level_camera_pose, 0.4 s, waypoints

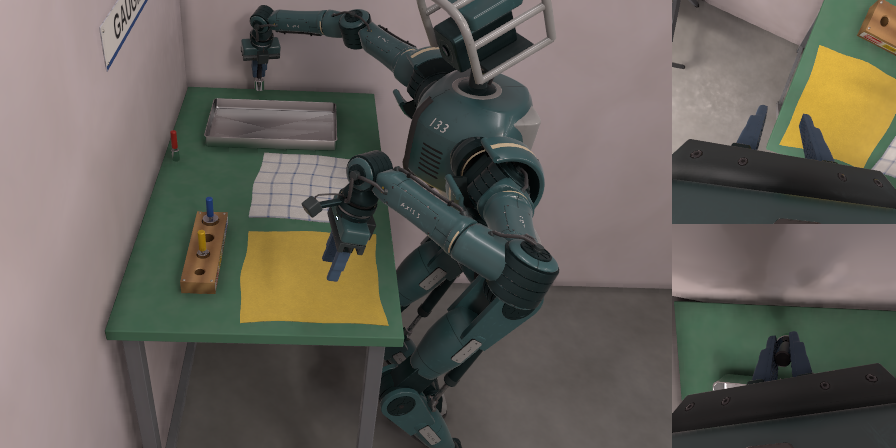R -193 953 2013, -10 94 32, 96 1 28, 15. L 32 835 976, -26 96 -4, -17 0 99, 44. Base. Camera 1037, 3 60 80, 100 -5 0
R452738753490594532596501528015 L508709494474596496483500599044 B500500500

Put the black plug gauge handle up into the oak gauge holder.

R452717746489594533596501528000
